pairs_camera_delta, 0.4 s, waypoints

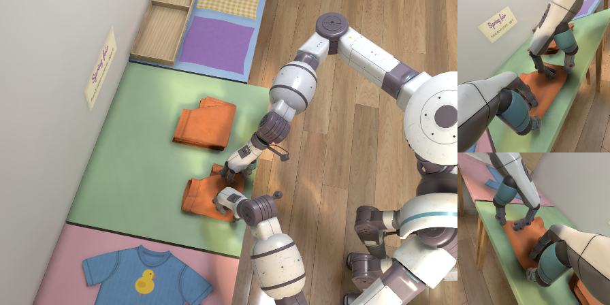R 36 86 1827, -6 52 85, -92 30 -25, 24, tips 22 37 152, 30 82 155, 6 81 154. L 6 203 1754, -6 52 85, 73 61 -32, 24, tips 22 -35 153, 30 -80 155, 6 -80 155. Base. Camera 2389, 6 -52 -85

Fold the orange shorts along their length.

R: position x=+31 y=+7 z=+0 rotation rx=+0.3 ry=+0.3 rz=-0.8 grip=+1 thumb thumb_x=+0 thumb_y=-1 thumb_z=+1 index index_x=+0 index_y=-1 index_z=+0 middle middle_x=+0 middle_y=+0 middle_z=+0 | L: position x=+30 y=+8 z=+1 rotation rx=-0.5 ry=+0.2 rz=-0.8 grip=-1 thumb thumb_x=+0 thumb_y=+0 thumb_z=+0 index index_x=+0 index_y=+1 index_z=+0 middle middle_x=+0 middle_y=+1 middle_z=+0 | base forward=+0 left=+0 turn_left=+0.0
